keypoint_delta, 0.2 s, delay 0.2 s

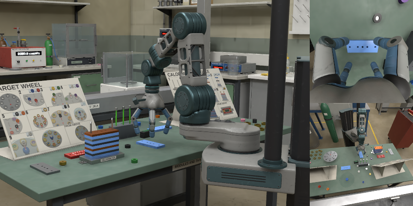R -10 416 1810, 0 100 0, -4 0 100, 96, tips 0 -57 158, 58 0 158, 0 57 158, -58 0 158. Base. Camera 1342, 0 16 99, 100 -1 0

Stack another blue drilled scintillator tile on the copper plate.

R495542502501499506501499493t500503500i498500500m500498500r503500500 B500500500
